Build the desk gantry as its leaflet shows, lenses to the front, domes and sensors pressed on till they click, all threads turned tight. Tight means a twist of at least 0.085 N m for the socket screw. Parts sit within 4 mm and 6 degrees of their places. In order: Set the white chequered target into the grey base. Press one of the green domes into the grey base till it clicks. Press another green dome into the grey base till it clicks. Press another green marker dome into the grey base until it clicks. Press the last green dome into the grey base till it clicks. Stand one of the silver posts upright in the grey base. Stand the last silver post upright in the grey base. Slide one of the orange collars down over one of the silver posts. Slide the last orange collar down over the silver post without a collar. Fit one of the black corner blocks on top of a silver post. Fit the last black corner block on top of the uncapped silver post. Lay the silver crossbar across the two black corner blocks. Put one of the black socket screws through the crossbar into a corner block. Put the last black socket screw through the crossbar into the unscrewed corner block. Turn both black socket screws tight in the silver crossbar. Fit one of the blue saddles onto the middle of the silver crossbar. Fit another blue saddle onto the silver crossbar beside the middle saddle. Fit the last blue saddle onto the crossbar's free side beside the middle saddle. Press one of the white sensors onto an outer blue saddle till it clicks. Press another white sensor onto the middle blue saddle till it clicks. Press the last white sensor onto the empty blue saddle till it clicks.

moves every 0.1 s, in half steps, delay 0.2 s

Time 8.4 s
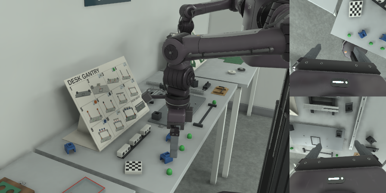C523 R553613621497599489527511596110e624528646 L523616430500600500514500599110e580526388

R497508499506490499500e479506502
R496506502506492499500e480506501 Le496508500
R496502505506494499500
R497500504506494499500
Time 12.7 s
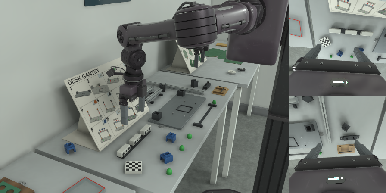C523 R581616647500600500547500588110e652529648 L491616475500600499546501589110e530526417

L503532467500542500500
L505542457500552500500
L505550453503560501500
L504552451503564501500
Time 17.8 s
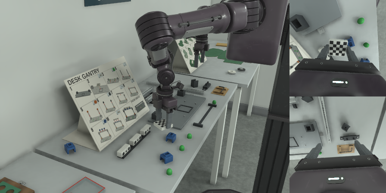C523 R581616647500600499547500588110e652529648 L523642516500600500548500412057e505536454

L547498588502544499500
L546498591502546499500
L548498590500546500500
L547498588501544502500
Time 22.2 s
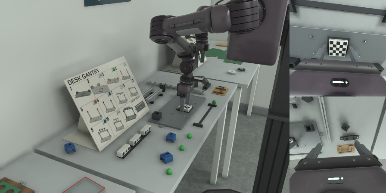C523 R581616647500600499547501588110e652529648 L553651573500600500454500411072e517544519

L500456460500526500500
L498460438500540500500
L496474417500554500500e469458457
L494490400500566500500e469462448
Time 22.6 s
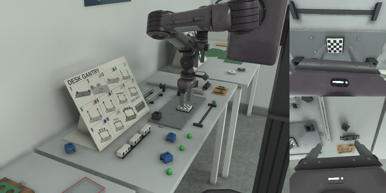C523 R581616648500600499547501588110e652529648 L552642567500600500441500419072e511537514

L494498393500572500500e471466443
L497502389500574500500e474470441
L497504389500576500500e478472439
L494506388499576498500e478492417
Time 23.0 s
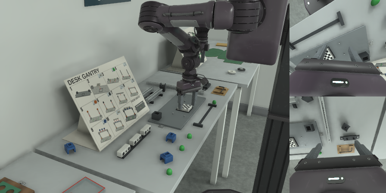C523 R581616647500600499547500588110e652529648 L551640545500600501409500458072e505529501

L494506393499572498500e482522390
L495510394498570501500e487540374
L497514407498562501500e500540381
L498516429500548500500e510532396
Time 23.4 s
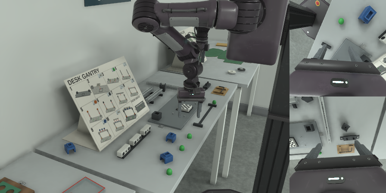C523 R581616648500600499547501588110e652529648 L550641522500600500401500513072e501532478

L499516454500532500500e513526424
L500514473500518500500e514520457
L499510489500508500500e508512480
L500504496
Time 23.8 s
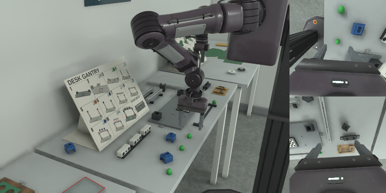C523 R581616647500600499547500588110e652529648 L550645508500600500410500543072e503538461

hold
hold
hold
hold
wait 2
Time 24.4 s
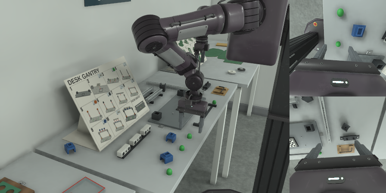C523 R581616647500600499547500588110e652529648 L549646507500600500411500545072e504539460

hold
L499510498e503508496
L499520498501502502500e508522494
L501528497e512532487
L501532497e511532483
L499530498e512528485
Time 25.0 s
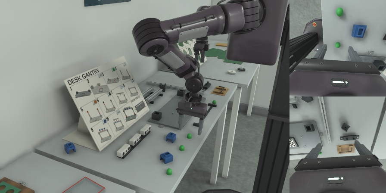C523 R581616647500600499547500588110e652529648 L549650507500600500411500546072e505543458

L499522498e510522488
L499512498
hold
hold
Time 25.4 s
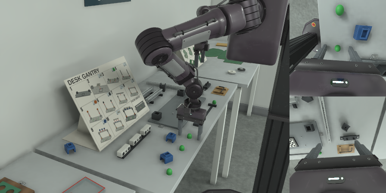C523 R581616647500600499547500588110e652529648 L549655507500600500411500546072e507548456

hold
L502498499500500500460
L502498499500500500460
L501500497500500500460
L501500497
hold
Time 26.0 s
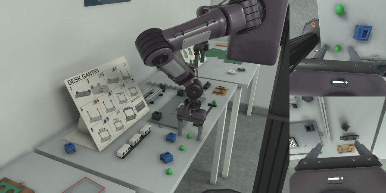C523 R581616647500600499547500588110e652529648 L549655507500600500411500546072e507548456

L502498499500500500460
L501500497500500500460
L501500497501500502468
hold
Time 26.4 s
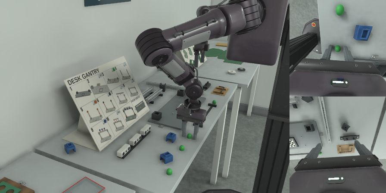C523 R581616647500600499547500588110e652529648 L549655507500600500411500546032e507548456

hold
hold
hold
L500494500
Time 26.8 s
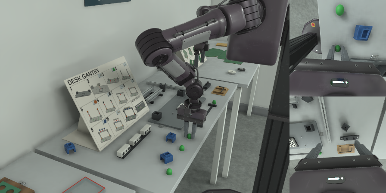C523 R581616647500600499547500588110e652529648 L549655507499600500411499546018e507548456

L501486502
L501476511
L500468527
L500464549
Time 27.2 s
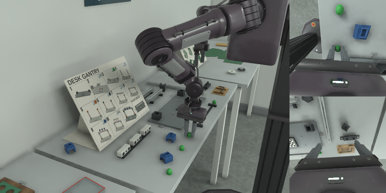C523 R581616647500600499547500588110e652529648 L549652509499600500411499546018e506547457

L502464571
L501470585
L502476596
L503480597
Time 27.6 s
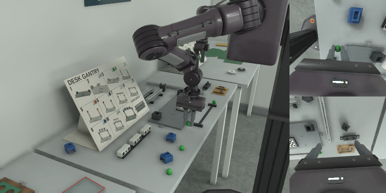C523 R581616647500600499547500588110e652529648 L549645521499600500411499546018e504547467

L503486593
L501492580502500499500
L502498562e509490556
L500504540e506480546
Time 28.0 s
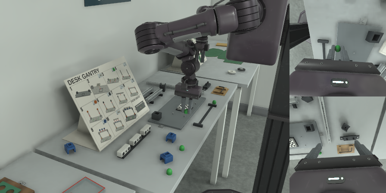C523 R581616648500600499547501588110e652529648 L549641544499600500411500546018e505548491

L499508521e504486529
L501508506e503494514
hold
hold
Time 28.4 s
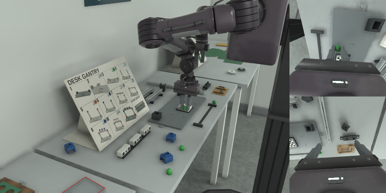C523 R581616647500600499547501588110e652529648 L549643551500600500411500546018e506545498

hold
hold
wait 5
L501506497
L501516497
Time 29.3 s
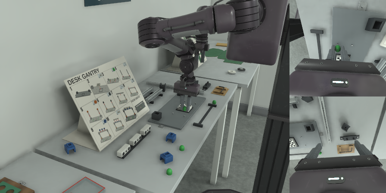C523 R581616647500600499547500588110e652529648 L549643551500600500411499546018e506545498

L501526497
L501530497499500498500
L501524497
L502516499
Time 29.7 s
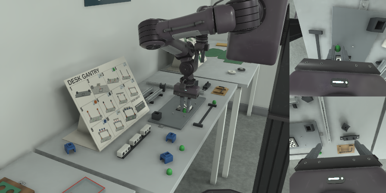C523 R581616647500600499547501588110e652529648 L549647551500600500411499546018e507546498

L504508498
L501504497
hold
hold
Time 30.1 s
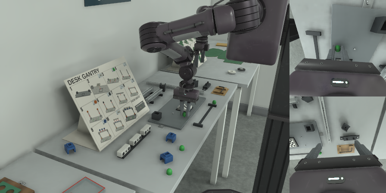C523 R581616647500600499547500588110e652529648 L549651551500600500411500546018e508549499

hold
L501504497
L501508497
L501512497
L501514497
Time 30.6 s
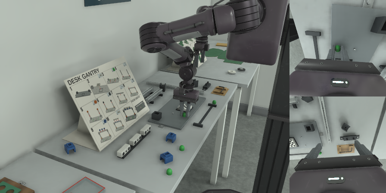C523 R581616647500600499547501588110e652529648 L549652551500600500411500546018e508549499

L501518497
L501522497
hold
L500518496500500500500
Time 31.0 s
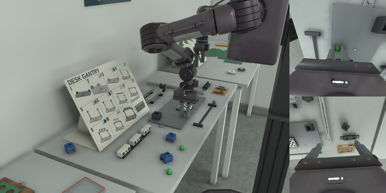C523 R581616647500600500547500588110e652529648 L549652551500600500411500546018e508550499

hold
hold
L500506496
L500498496
hold
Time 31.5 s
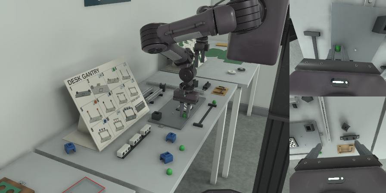C523 R581616647500600499547501588110e652529648 L549653551500600500411500546018e508550499

L500496496
hold
hold
L500496496500500500525
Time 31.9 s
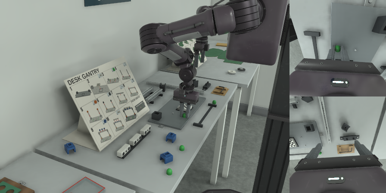C523 R581616648500600499547501588110e652529648 L549653551500600500411500546018e508550499

hold
hold
hold
hold
hold
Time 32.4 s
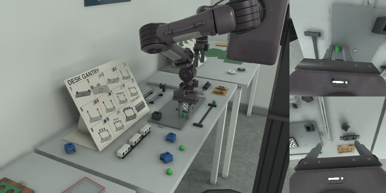C523 R581616647500600499547500588110e652529648 L549652550500600500411500546039e508550498

L500498500
L501490497
L502480495
L498468483500496500500
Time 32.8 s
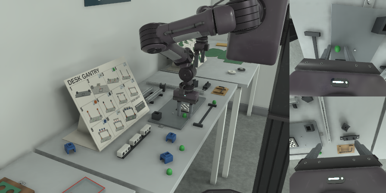C523 R581616647500600499547501588110e652529648 L549652550500600500411500546043e508549498

L495462464500492500500
L490464442500488500500
L487472421500484500500
L485484404500480500500
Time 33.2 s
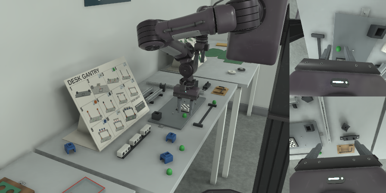C523 R581616648500600499547501588110e652529648 L548645545500600500409500542043e506546494

L485494395500476500500
L485500391500476500500
L485500391500476500500
L483500392498476501500
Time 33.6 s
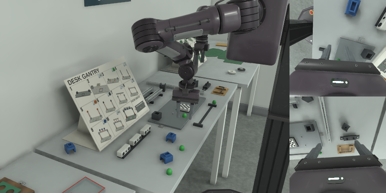C523 R581616647500600499547501588110e652529648 L545642524500600501404500527043e503542474

L483500392498476501500
L486502397500476500500
L487506404500478500500e577484373
L488512419500482500500
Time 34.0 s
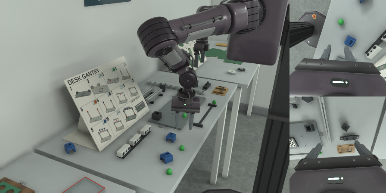C523 R581616647500600499547501588110e652529648 L541642498500600500400500507043e512537438

L491514439500488500500
L493512465500492500500
L496512484
L499508494
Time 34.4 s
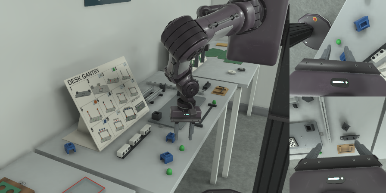C523 R581616647500600500547500588110e652529648 L539645485500600501400500496043e525534422

L501502497
hold
hold
L502508499e499508503
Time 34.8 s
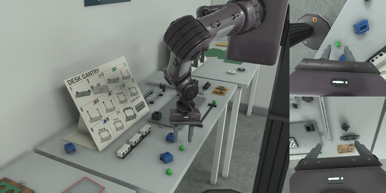C523 R581616647500600499547500588110e652529648 L538646484500600500400500496043e526535421

L500518500
L500528500
L498534501
L502530499
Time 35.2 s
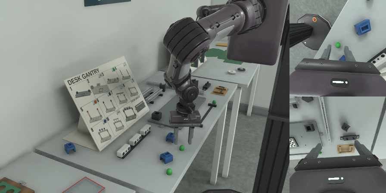C523 R581616647500600499547500588110e652529648 L538650484500600500400500496043e525537423

L501520497
L501510497
hold
hold
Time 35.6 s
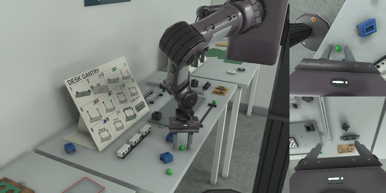C523 R581616647500600499547500588110e652529648 L538655484500600500400500496043e523539424

L500500500500498500460
L500500500500498500460
L502500499500500500460
L502498499500500500461
hold
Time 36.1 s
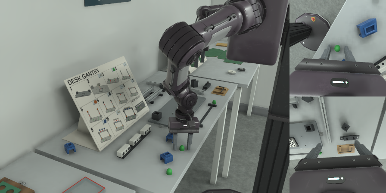C523 R581616647500600499547500588110e652529648 L538655484500600500400500495032e523539425

hold
L501498497
L501490497
L501480502
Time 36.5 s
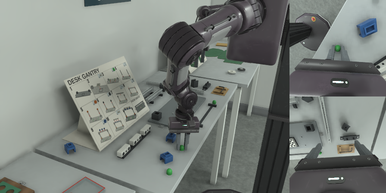C523 R581616647500600499547500588110e652529648 L538654484500600500400500495018e523539425

L501466511500496500500
L502458521500490500500
L501456542500482500500
L501462563498474501500
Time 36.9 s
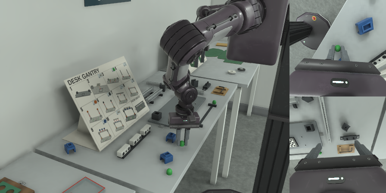C523 R581616647500600500547500588110e652529648 L538649486500600500400500493018e524537424

L499474581498466501500
L499486595500460500500e437526609
L500492601500458500500e443524617
L500492601500458500500
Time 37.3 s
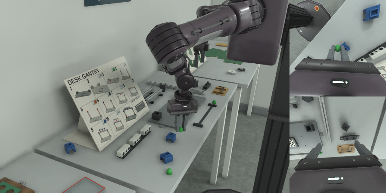C523 R581616647500600500547500588110e652529648 L538642502500600500404500471018e515540435

L500494601500456500500
L500494601501456502500
L500494601501458502500e484498609
L499494599502458499500e490478613
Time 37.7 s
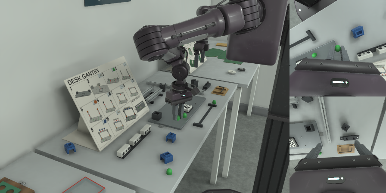C523 R581616647500600499547500588110e652529648 L537640527500600500421499439018e504547466

L497496596502458499500e499478604
L498500589500460500500
L500506570501468502500
L501510551503478501500
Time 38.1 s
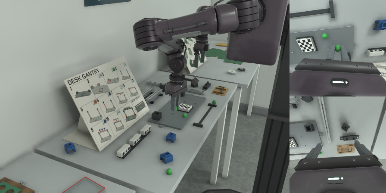C523 R581616648500600499547500588110e652529648 L537640547500600499441500419018e503544485

L499510530502488499500
L499508512500494500500
L501506502
L501502497
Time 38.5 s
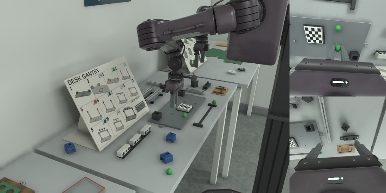C523 R581616647500600499547500588110e652529648 L536642557500600500453500412018e506546495

hold
hold
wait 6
L499508498
L499516498
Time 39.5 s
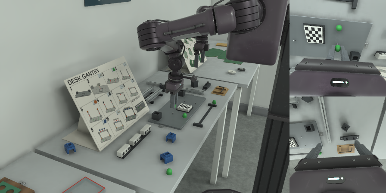C523 R581616647500600499547501588110e652529648 L536643557500600500454500411018e506547496

L502524499
L502530499503500501500
L500526500
L499516498
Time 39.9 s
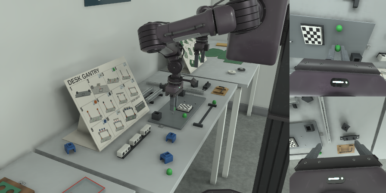C523 R581616647500600499547501588110e652529648 L536648558500600500454500411018e507550496

L501508497
L502504499
hold
hold
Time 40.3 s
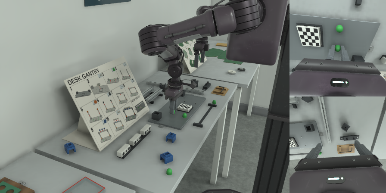C523 R581616647500600499547500588110e652529648 L536651558499600501454500411018e508551496

hold
L501502497
L501504497
L501508497
L501510497
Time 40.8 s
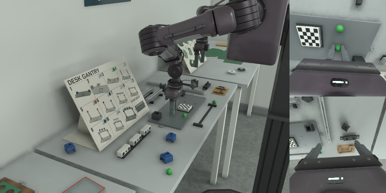C523 R581616647500600499547500588110e652529648 L536651558499600501454500411018e508551496

L501510497
L501516497
L501518497
L501520497
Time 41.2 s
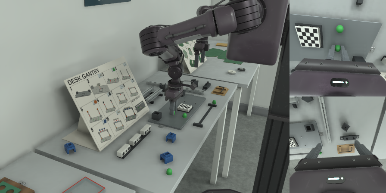C523 R581616647500600500547500588110e652529648 L536652558499600501454500411018e508552497

hold
hold
hold
L501512497
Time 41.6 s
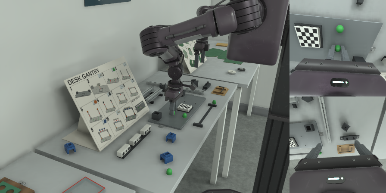C523 R581616647500600499547500588110e652529648 L536652558499600501454500411019e508552497

L501506497
L501502497
L501498497
L501496497
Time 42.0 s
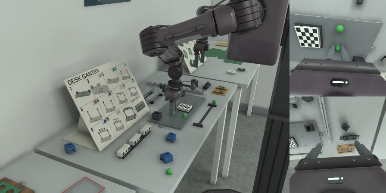C523 R581616647500600499547500588110e652529648 L536652558499600500454500411018e508552497

hold
hold
hold
L501500497500500500510
L501500497500500500506
